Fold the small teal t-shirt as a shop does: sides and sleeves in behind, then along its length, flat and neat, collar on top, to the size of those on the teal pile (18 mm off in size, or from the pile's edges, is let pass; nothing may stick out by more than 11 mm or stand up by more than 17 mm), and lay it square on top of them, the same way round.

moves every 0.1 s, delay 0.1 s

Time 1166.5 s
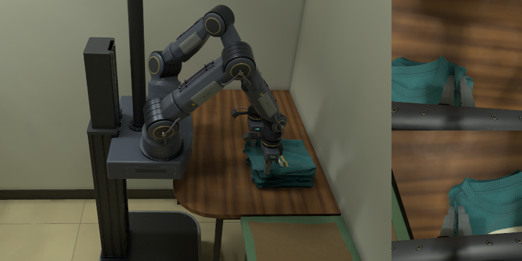C534 R574764583500600501497499600005e535640562 L565763623500600500497500600008e524640641

L509503502
L509502502500500499500
L507501501
L505501501500500500521
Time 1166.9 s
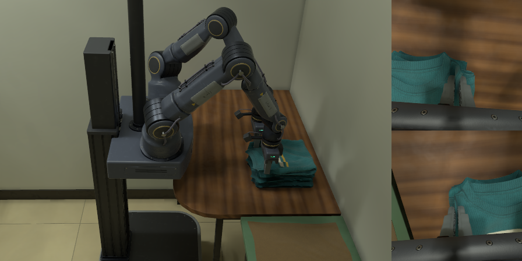C534 R574764583500600501497499600005e535640562 L569764623500600500497500600008e526642641

hold
hold
hold
hold
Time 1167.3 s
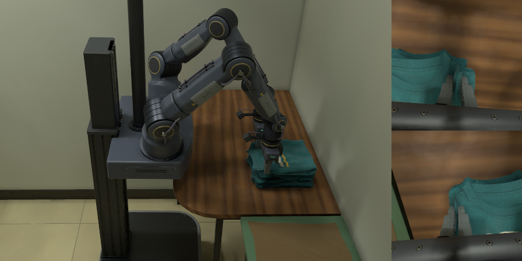C534 R574764583500600501497499600005e535640562 L571764623500600500497500600020e527643641

L499499500
hold
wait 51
L498499500499500499500
L497498500
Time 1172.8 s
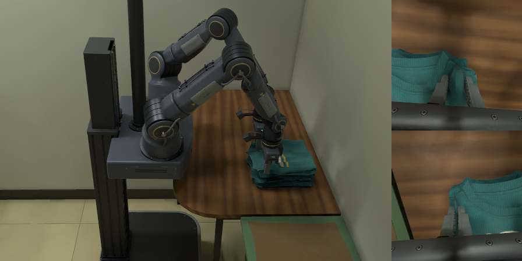C534 R574764583500600501497499600005e535640562 L570764623500600500497500600029e527643641

L494497500
L493496500
L491496500
L491496500
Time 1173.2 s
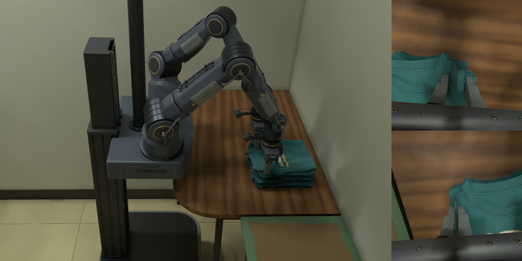C534 R574764583500600501497499600005e535640562 L568763623501600499498501600029e525641642

L492498500
L492499500
L494499500
L496499500
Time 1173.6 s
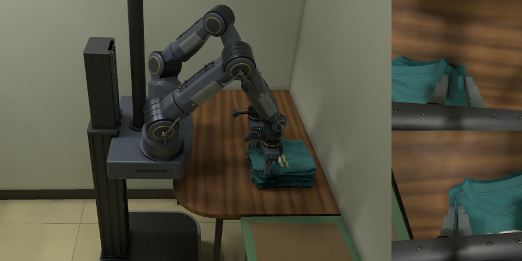C534 R574764583500600501497499600005e535640562 L565762623501600499497501600029e524640642

hold
hold
hold
L497499501
L496500500501500501494
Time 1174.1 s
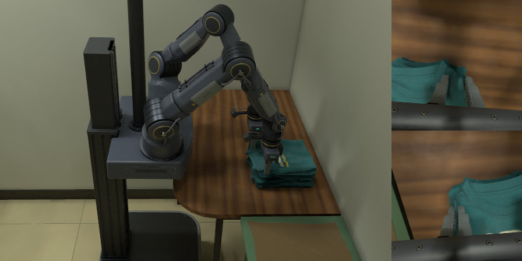C534 R574764583500600501497499600005e535640562 L565762623501600499497501600029e523639642

L497500500
hold
hold
L499499501
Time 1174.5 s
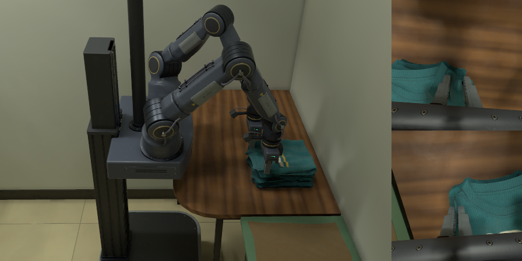C534 R574764583500600501497499600005e535640562 L564763623500600500497500600023e523640641

hold
L499499501500500500493
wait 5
L499499500500500500496
hold
hold
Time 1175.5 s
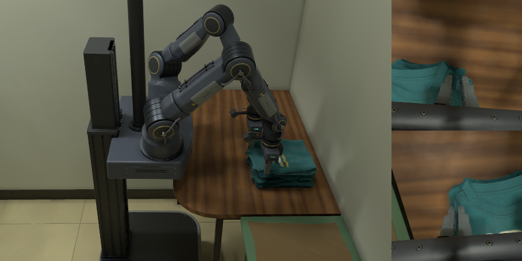C534 R574764583500600501497499600005e535640562 L564762623499600501497499600016e523639641

hold
hold
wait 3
L499500501500500499494
L499500501500500499494
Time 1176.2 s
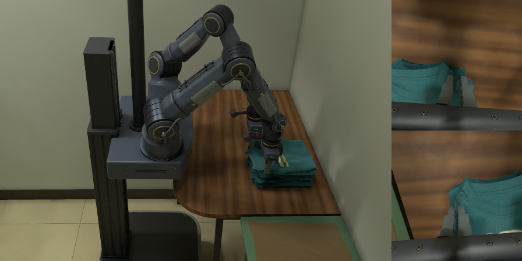C534 R574764583500600501497499600005e535640562 L564762623499600501497499600012e523639641

L499499500500500500494
L499499500
hold
hold
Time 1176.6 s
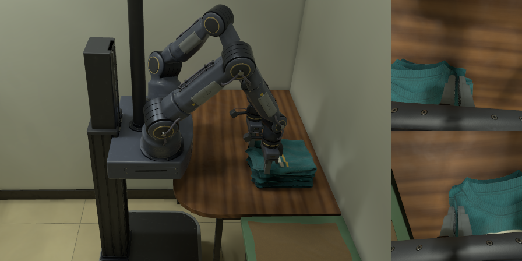C534 R574764583500600501497499600005e535640562 L564762623500600501497499600005e523639641

hold
hold
L499499501499500500490
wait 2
L499500500
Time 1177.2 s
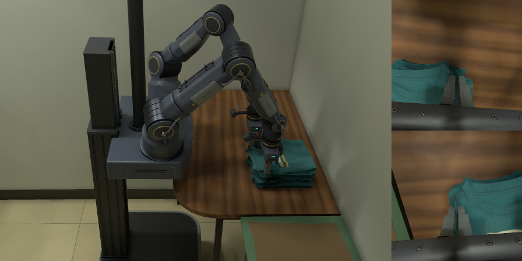C534 R574764583500600501497499600005e535640562 L564762623500600500497500600005e523639642

hold
hold
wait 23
R499498501504500501500 L499498501496500499500
R499497502508500501500 L499496501492500499500
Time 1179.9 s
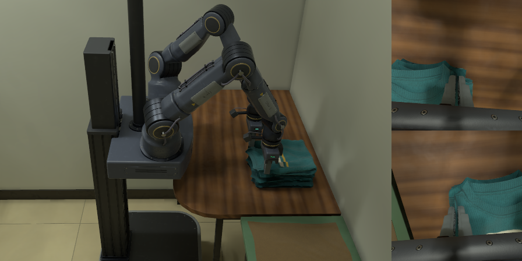C534 R574764583500600501497499600005e535640562 L564762623500600499498501600004e523639642

R500495501510501501500 L500495501489500500500
R500494502511501502500 L500494501488500500500
R500493502512500502500 L500493502488500500500
R499493502512500502500 L499492502488500501500
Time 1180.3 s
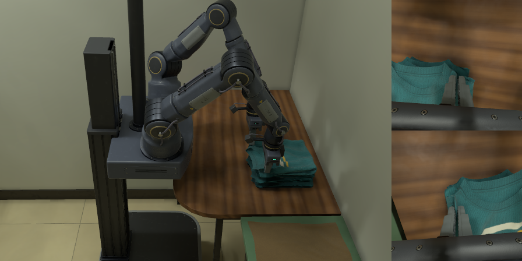C534 R574762583498599516498484599005e534641553 L564761623500599484498516599004e526637652

R500492501512500502500 L500492501488500501500
R500491501511500503500 L500491501488500501500
R500491502511500503500 L500491501488499501500
R500491502512501503500 L500490502488499502500
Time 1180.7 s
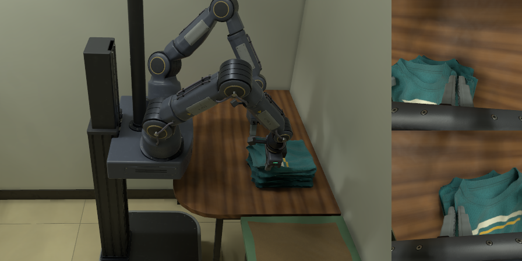C534 R575759584495595532499468595005e531644542 L565757623498595468497532595004e530637667

R501490502512501504500 L501489502487499503500
R501488502512501505500 L502487502487499503500
R502487503512501506500 L503485502487499504500
R503486502513501507500 L504483502486499505500
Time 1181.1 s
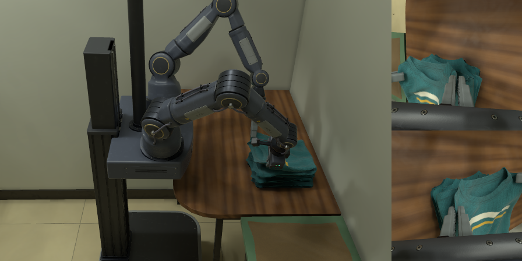C534 R575755584491587548502452588004e530648533 L565753624494587452494548587004e532639682

R505484502513502508500 L505482502486498507500
R506482502513502510500 L507481503486498508500
R506482503512502511500 L507480503486498509500
R507482503512503511500 L508479503486497509500
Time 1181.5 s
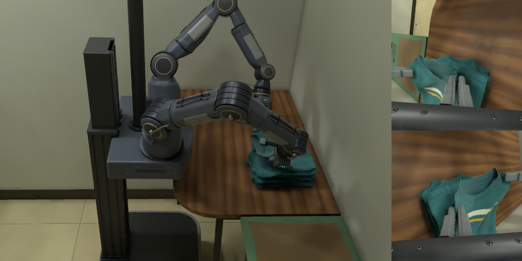C534 R578748585482575564511437577004e530654527 L568745625486575436486563577004e533643693

R507482502511504511500 L509479503487496510500
R508481502511504511500 L509479502487496510500
R508482502511504512500 L510480502488496510500
R508484502510504512500 L510481502489496510500
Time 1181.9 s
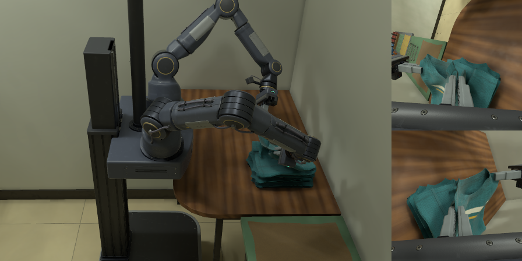C534 R582740586476560576525428564004e533659525 L572736626480560422472572563004e534647700

R509484503509504512500 L510482502490496511500
R509484503508504512500 L511482502490496511500
R511485503507505512500 L513482502490495511500
R512485502507505513500 L514482502491495512500
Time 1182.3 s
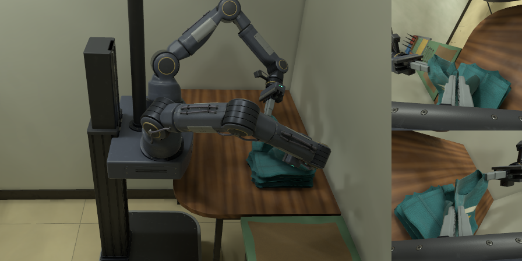C534 R586734586471545585542426553004e536666524 L578729626476545414456574551004e537652703

R512485502507505514500 L515482502492495513500
R513486502506505514500 L516482502492495513500
R514486503505506514500 L516483502492494514500
R514487503505505514500 L516485502493494513500
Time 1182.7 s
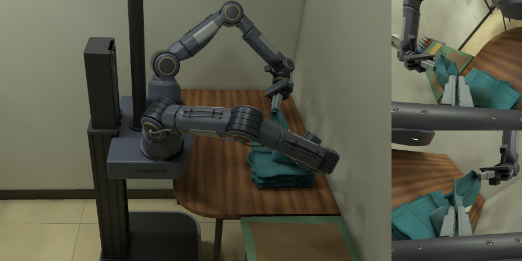C534 R592728587471530591559431542004e540672525 L584722627476531408439569539004e539656704

R513488502504505514500 L516487502494495513500
R513490501504505513500 L516488502495495512500
R512491501503505512500 L514489501496495512500
R511491502503505511500 L514490501496495511500
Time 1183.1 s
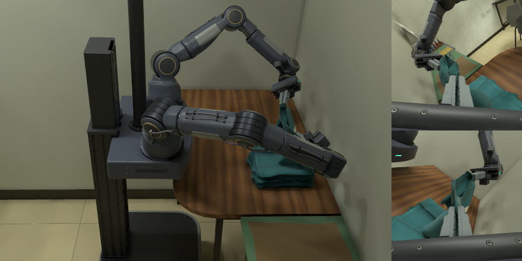C534 R598724587473519594574442533004e543677527 L592717627478520404425559529004e542661704

R511492502502504511500 L513491501496496511500
R511492501502504511500 L514492501496496511500
R511493501501504511500 L513492501497496510500
R511494501501504511500 L513492501497496510500
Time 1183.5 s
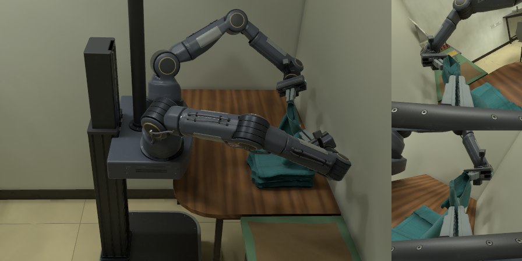C534 R603721587476511596584454527004e545681528 L598713627481512403414546522004e544664703

R510494501501504510500 L513493501498496510500
R510495501501503510500 L513495501498497510500
R510495501501503510500 L512495501498497510500
R509497502500503509500 L511496501499497509500
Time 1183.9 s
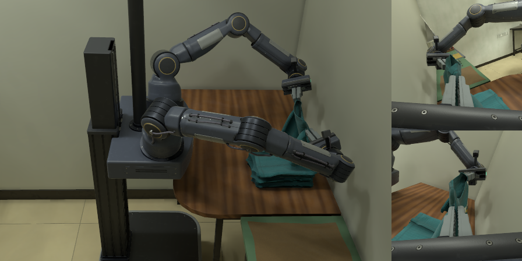C534 R608719587479506598592467522004e547684530 L604711627484507402408534517004e546667702

R505498501500502506500 L507498501499498506500
hold
hold
hold
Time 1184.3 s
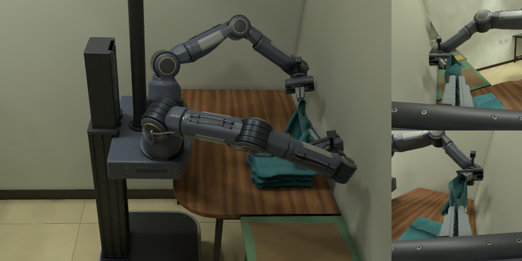C534 R610719587481504598594473520004e548686531 L607710628486505401405527515004e548669701

hold
R499499501
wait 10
R499499500 L500499500
R502498501498504502500 L504499499502496502500
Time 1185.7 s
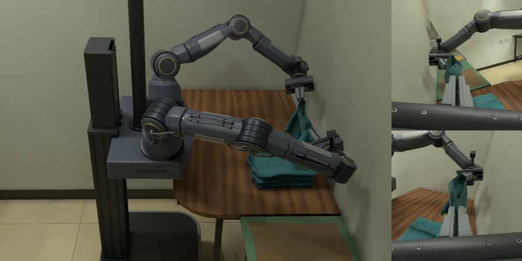C534 R610718588481504598594473520004e548686531 L606710628486505401405528515004e547669701

R506498502497508504500 L508498497503492505500
R507497503496510505500 L510498496503489506500
R507498504496510505500 L511499496503489506500
R507498505496511505500 L510499496504489506500
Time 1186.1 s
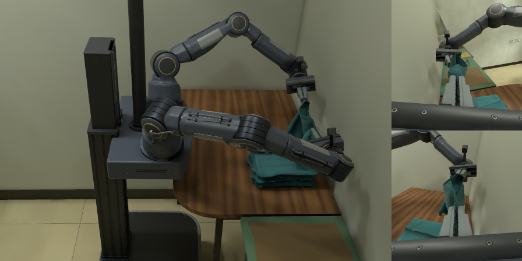C534 R613718588491508599597479510004e547682530 L610710626497508400402521505004e546667701

R506499505496511505500 L509498495504489506500
R504499505495511504500 L507499494503489505500
R503499505495510504500 L505499494503490505500
R503499505495508503500 L504499495504492504500
